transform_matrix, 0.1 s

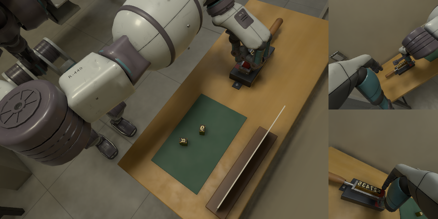R 706 358 70, 7 1 -100, 99 -13 6, 14, tips 21 34 153, 23 83 154, 9 54 92. L 538 527 253, 0 0 -100, -100 0 0, 119, tips 21 14 152, 30 -128 154, 6 -130 154. Camera 851 -45 582, -41 26 -87, 76 62 -18
right matrix: 0.133 0.989 0.065 0.706 0.991 -0.134 0.006 0.358 0.014 0.064 -0.998 0.070; gripper: 0.014; thumb: 0.021 0.034 0.153; index: 0.023 0.083 0.154; middle: 0.009 0.054 0.092
left matrix: 0.000 -1.000 0.000 0.538 -1.000 0.000 0.000 0.527 0.000 0.000 -1.000 0.253; gripper: 0.119; thumb: 0.021 0.014 0.152; index: 0.030 -0.128 0.154; middle: 0.006 -0.130 0.154

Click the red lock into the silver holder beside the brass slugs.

right matrix: 0.107 0.993 0.046 0.706 0.994 -0.107 0.004 0.357 0.009 0.045 -0.999 0.082; thumb: 0.022 0.034 0.153
left matrix: 0.000 -1.000 0.000 0.538 -1.000 0.000 -0.001 0.527 0.001 0.000 -1.000 0.253; index: 0.030 -0.129 0.154
